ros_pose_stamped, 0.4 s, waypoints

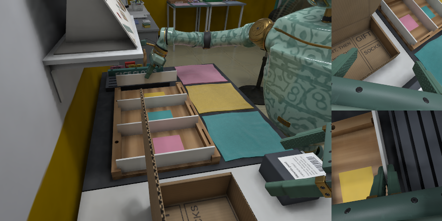R 574 -481 87, 49 -13 -86, -25 -97 0, 5. L 601 273 242, 35 -61 -71, -87 -50 1, 110. Base. Camera 885 407 522, -35 -75 -57, -91 42 -1
right_pose: {position: {x: 0.5741, y: -0.4810, z: 0.0872}, orientation: {x: 0.958, y: -0.124, z: 0.258, w: 0.033}}
right_gripper: {position: 0.0054}
left_pose: {position: {x: 0.6013, y: 0.2734, z: 0.2423}, orientation: {x: 0.801, y: -0.461, z: 0.329, w: 0.193}}
left_gripper: {position: 0.1100}
base: {forward: 0.0000, left: 0.0000, turn_left: 0.000}

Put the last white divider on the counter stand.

right_pose: {position: {x: 0.5733, y: -0.4654, z: 0.0841}, orientation: {x: 0.958, y: -0.122, z: 0.258, w: 0.031}}
right_gripper: {position: 0.0004}
left_pose: {position: {x: 0.6013, y: 0.2737, z: 0.2424}, orientation: {x: 0.802, y: -0.462, z: 0.326, w: 0.195}}
base: {forward: 0.0003, left: 0.0001, turn_left: 0.000}
